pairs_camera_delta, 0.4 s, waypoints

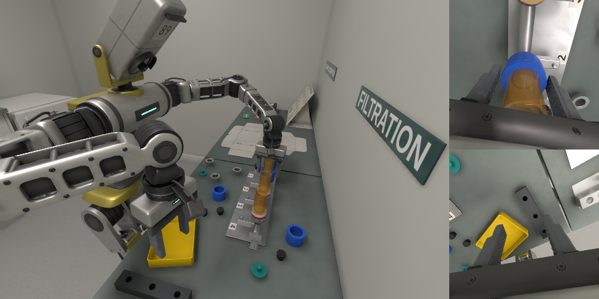R -103 176 417, -1 89 46, -54 38 -75, 55. L 176 91 860, -2 89 46, -90 -22 38, 66. Base. Camera 594, 1 -89 -46

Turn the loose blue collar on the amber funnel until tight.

R: position x=+0 y=+0 z=+0 | L: position x=+0 y=+0 z=+0 rotation rx=+0.8 ry=-47.2 rz=-24.9 | base forward=+0 left=+0 turn_left=+0.0
